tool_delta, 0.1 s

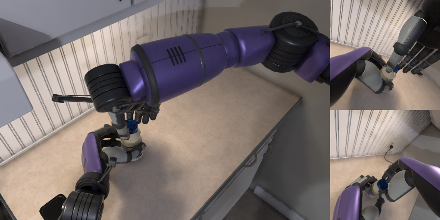R -116 684 588, 0 100 0, 21 0 98, 51, tips 25 44 217, 37 124 220, 7 120 219, -22 117 213, -48 120 191. L -120 761 588, 61 44 66, 74 -1 -67, 68, tips 27 -32 218, 37 -125 219, 7 -126 219, -22 -121 213, -48 -124 191. Camera 851, 1 72 69, 100 -1 0

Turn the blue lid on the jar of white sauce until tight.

R499501499499500497502t500498500i500502500m500502500r500502500l500502500 L500501500500500500486t499469494i499518496m500511497r500504499l500500500
